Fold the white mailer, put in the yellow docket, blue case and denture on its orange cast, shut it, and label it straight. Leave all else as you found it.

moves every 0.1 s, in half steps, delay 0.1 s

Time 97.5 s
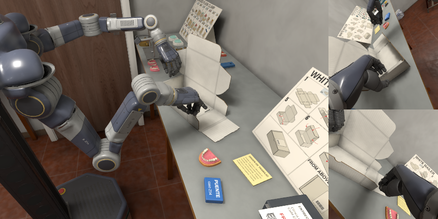C538 R513619398527595516581469550000t515541624i521550625m504549625r488551622l472590609e440643367 L497622475512599507447500585024t515472624i521434625m504434625r488433622l472431609e404573509

R484498509500502500500t501503499i500499499 L490498510500502500500 B500488505
R486498508t501504499 L492498509 B500489505
R489498509500502500500 L493498508500502500500e502496499 B500491504
R492498507 L494498506e502492499 B500493503
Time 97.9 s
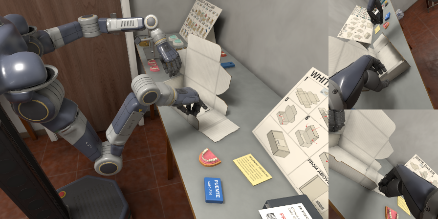C538 R513619398526595516581469550000t514539624i521549625m504549625r488551622l472590609e441643365 L497622475512599507447500585024t515472624i521434625m504434625r488433622l472431609e404573506

R493498504 L495498503e500500500
Rt500504498 Le503502498 B500499501
Ri500501500
hold
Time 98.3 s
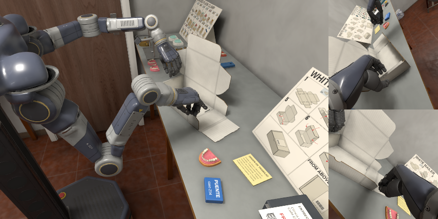C538 R513619398526595516581469550000t514539624i521549625m504549625r488551622l472590609e441643364 L497622475512599507447500585024t515472624i521434625m504434625r488433622l472431609e404572506

R499498498t501503499
hold
hold
hold
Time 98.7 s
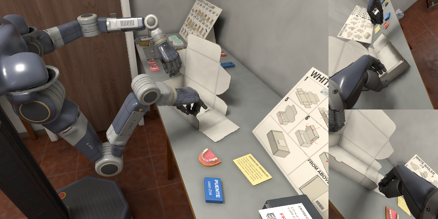C538 R513619398526595516581469550000t514539624i521549625m504549625r488551622l472590609e441643364 L497622475512599507447500585024t515472624i521434625m504434625r488433622l472431609e404572506

L497512499500498500500
L496522500500496500500
Rt500503499i501501500 L496522500500496500500
L498518501
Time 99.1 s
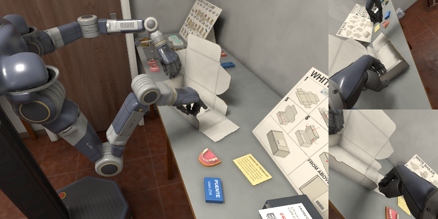C538 R513619398526595516581469550000t514539624i521549625m504549625r488551622l472590609e441643364 L497625475512599507445501584023t515472624i521435625m504434625r488433622l472431609e403574506

L497520502
L497526502i500498501
Ri500502500 L496532505i500497501
L495536507
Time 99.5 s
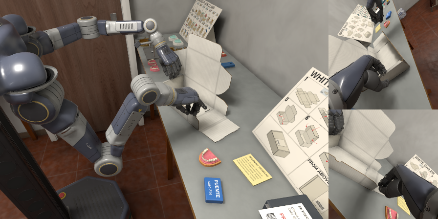C538 R513618397527595516581469550000t514539624i522548625m504549625r488551622l472590609e441643364 L497625474513599506445502584022t515472624i520438624m504434625r488433622l472431609e403576506

L495536507i501494502
L495534507i501492503
Li501490504
Li501488504
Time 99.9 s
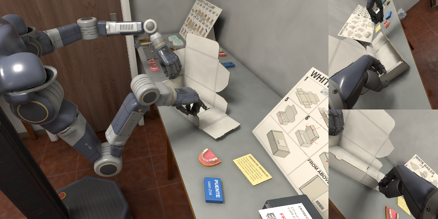C538 R513619398526595516581469550000t514539624i521548625m504549625r488551622l472590609e441643364 L497626474513599505445503583021t515472624i520440623m504434625r488433622l472431609e403576506

Li502487505
Li502487505
Li502487504
hold
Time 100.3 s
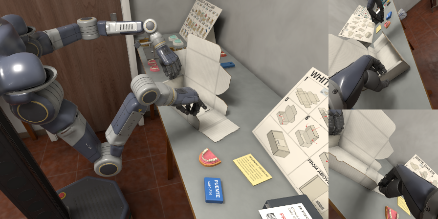C538 R513618398527595516581469550000t514539624i521548625m504549625r488551622l472590609e441643364 L497625475514599505445503583023t515472624i521436625m504434625r488433622l472431609e403576506

Li502487503
L498516504i502487503
Re501500502 L498488501i502486503e504478495
L516478472502494503500e522474483
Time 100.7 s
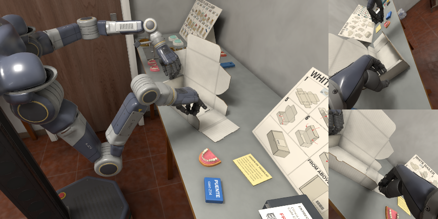C538 R513619398526595516581469550000t514539624i521548625m504549625r488551622l472590609e441643364 L497625475512599506445502583025t515472624i522432627m504434625r488433622l472431609e403576506

L541480435496486500500i499501499e542484464
L550496418494484501500i498509498e550500451
L549518421494484501500i499509498e550510446
L534546446495488499500i500506499e530526464
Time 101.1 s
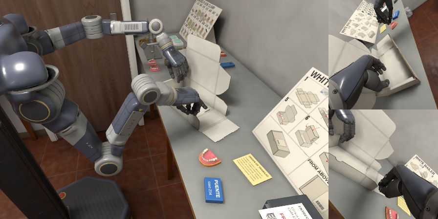C538 R513619398526595516581469550000t514539624i521548625m504549625r488551622l472590609e441643364 L506623462510599503437504578026t515472624i521430626m504434625r488433622l472431609e410573500

L515572478e515538482
Re500500500 L501580497499498498500
L497570502
L496554500
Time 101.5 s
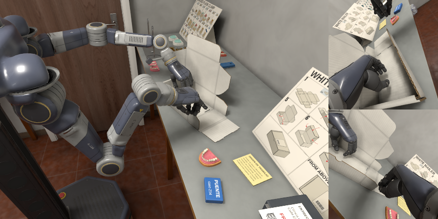C538 R513618398526595516581469550000t514539624i521548625m504549625r488551622l472590609e442644365 L510638457510599502434505575024t515472624i521434626m504434625r488433622l472431609e414579494

L496542498
L497524499500500500500
hold
L498524501
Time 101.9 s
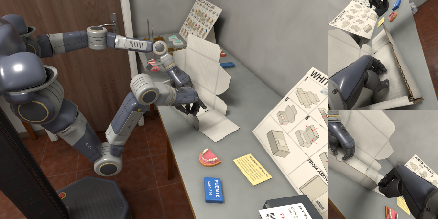C538 R513618398527595516581469550000t514539624i521548625m504549625r488551622l472590609e441643365 L509643457510599502434505575023t514472624i521434626m504434625r488433622l472431609e415584493

Lt501501501
Lt501501501
R505518504500498500500
R510544506500496500500 Lt501501501
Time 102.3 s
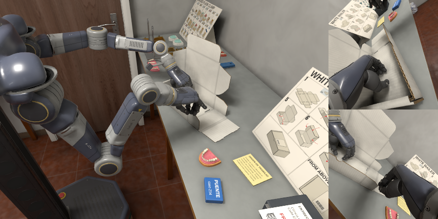C538 R513620398526595516580469551000t514539624i521548625m504549625r488551622l472590609e440644364 L509643457510599502434505575024t515472624i521434626m504434625r488433622l472431609e415583493

R510556506500496500500
R505554501
R500550500
R500548500 Lt501501501
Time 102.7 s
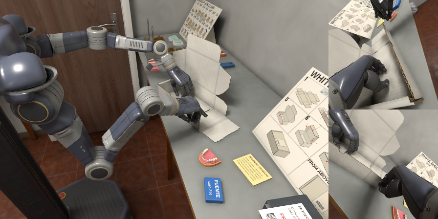C538 R514632399526595517580469552000t514539624i521548625m504549625r488551622l472590609e431647363 L509643457510599503434505575024t515472624i521434626m504434625r488433622l472431609e415583493

R520534507499498503500
R543514515499496505500 Lt501502501
R554500526495494507500
R550498536492492509500m500501500
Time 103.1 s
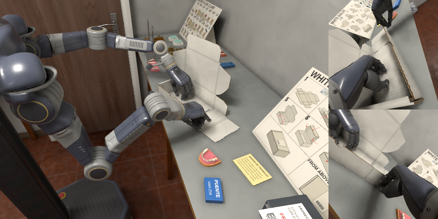C538 R522636402522596515579473555000t514539624i521548625m504548624r488551622l472590609e436645364 L510643457510599503434505575024t515473624i521434626m504434625r488433622l472431609e415583493

R542496545491490512500
R531498554491490512500
R518498559491490512500 Lt502501501
R505498562489488513500
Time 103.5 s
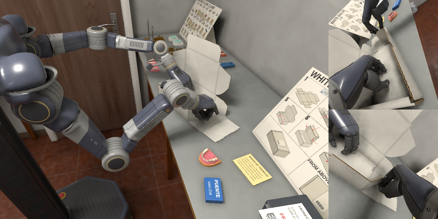C538 R528636413512599510577485562000t514539624i521548625m504549625r488551622l472590609e449639369 L510643457510599503434505575024t515473624i521434626m504434625r488433622l472431609e415583493

R491498561489488513500
R477500557489488513500
R467500547486488512500
R462500538486490512500
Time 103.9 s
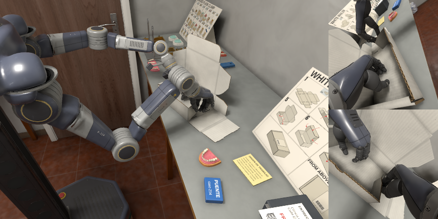C538 R524635423502600502572497569000t514539624i521548625m504550625r488551622l472590609e454635373 L510643457510599503434505575024t515473624i521434626m504434625r488433622l472431609e415583493

R459500528490490510500t502511496i500498498m500498499 Lt501502501
R459500517492490509500t504525489i499490495m500494497l501499500
R472502507494494506500t506537480i498483490m501490495
Rt507535480l500498501
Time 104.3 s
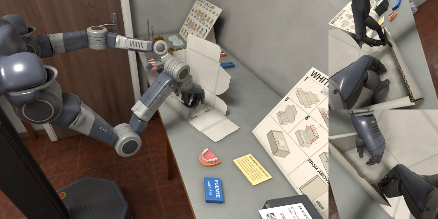C538 R515635428495600494566508574000t513544622i522546624m504549624r488551622l472589609e456633376 L510643457510599503434505575024t515472624i521434626m504434625r488433622l472431609e415583493

R500502500l500498501
Rt507530482i498482490
Rt506525486i499485493m497489494l501500500
Rt504517490i500489495m497491495l500502499
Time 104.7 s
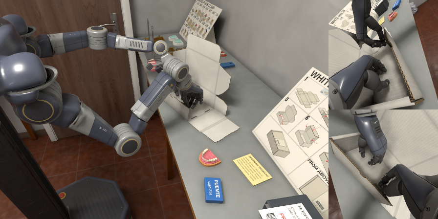C538 R515636428495600494566508574000t512548621i521548624m506552626r488550622l472588610e456633376 L510643457510599503434505575024t515473625i521434626m504434625r488433622l472431609e415583493

R516494496503504498500t503509495i501494498m498494497
R535486489508508493500t502500499i500500501m501497499l500502499
R541474483510508490500t500492502i498506502m501499500
R538460478510508490500
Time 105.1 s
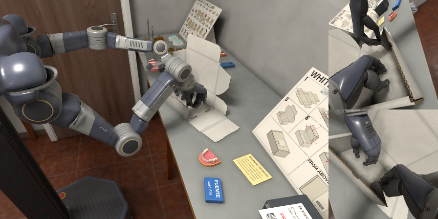C538 R521632426499600499570502572000t513547620i523548625m503552626r488550622l472587610e457632376 L510643457510599503434505575024t515472625i521434626m504434625r488433622l472431609e415583493

R532450472508510491500t502502499i499498499m501497498 Lt501502500
R529446467508510491500t504516493i499490496m501493496l500503499
R549464469511510498500t506528484i498483491m501489494l500502500
R577494474513512511500t506528484m501488494 Lt501502501
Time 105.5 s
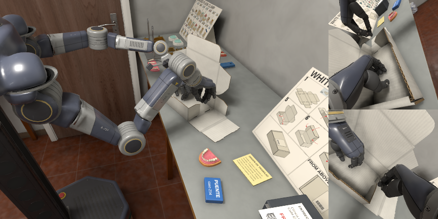C538 R528623421505600505574493567000t514549620i524545624m504552626r488550622l472587610e460629375 L510643457510599503434505575024t515473624i521434626m504434625r488433622l472431609e415583493

R595512478515514519500i497486492
R597516481516514521500i499485492l501500500
R594518487515514519500t506521487i501488494m503489494l501499500
R590522499513512515500t504514492i501492497m502491496l501500500
